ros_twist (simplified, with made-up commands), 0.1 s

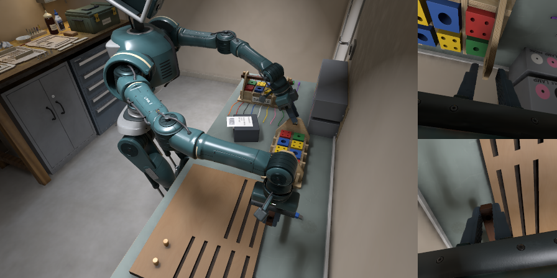R 534 -569 968, 0 0 -100, -96 26 0, 17. L 656 -92 988, 51 -14 -85, 26 96 0, 29. Base. Camera 437 -974 1599, -12 75 -65, 99 13 -3

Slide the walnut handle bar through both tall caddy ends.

right_twist: {linear: {x: 0.003, y: 0.006, z: -0.001}, angular: {x: 0.00, y: 0.00, z: 0.00}}
right_gripper: {position: 0.000}
left_twist: {linear: {x: 0.002, y: -0.001, z: -0.005}, angular: {x: 0.00, y: 0.00, z: 0.00}}
left_gripper: {position: 0.002}
cmd_vel: {linear: {x: 0.000, y: 0.000}, angular: {z: 0.00}}
